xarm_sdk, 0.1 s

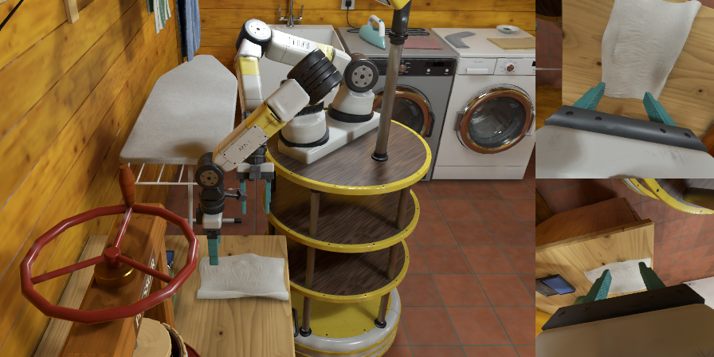R 16 428 122, -30 29 -91, -70 -71 0, 60. L -6 609 85, 0 0 -100, -71 70 0, 83. Camera -846 1279 986, 59 -61 -53, -72 -70 1
right.set_servo_cartesian([15.9, 427.8, 121.9, 179.8, 24.8, -44.7])
right.set_gripper_position(465)
left.set_servo_cartesian([-6.2, 609.4, 85.5, -180.0, -0.2, -134.7])
left.set_gripper_position(640)

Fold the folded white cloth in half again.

right.set_servo_cartesian([6.5, 431.9, 117.9, 179.8, 24.8, -44.7])
left.set_servo_cartesian([-21.9, 605.5, 88.2, -179.8, -0.2, -127.1])
left.set_gripper_position(609)
